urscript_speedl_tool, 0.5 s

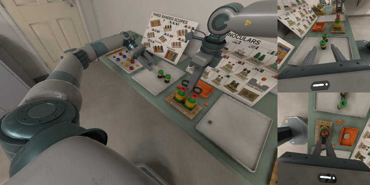R 245 350 360, 0 100 0, 76 0 65, 17. L 95 423 615, 73 49 -48, -55 0 -84, 64. Base. Camera 495, 0 74 67, 100 0 0

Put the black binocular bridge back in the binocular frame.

speedl(in_tool([0.000, -0.001, 0.006, 0.00, 0.00, 0.00]), a=5) # right
rq_move(255) # right
speedl(in_tool([-0.008, -0.002, -0.001, 0.00, 0.00, 0.00]), a=5) # left
rq_move(127) # left
set_base([0.000, 0.000, 0.000])
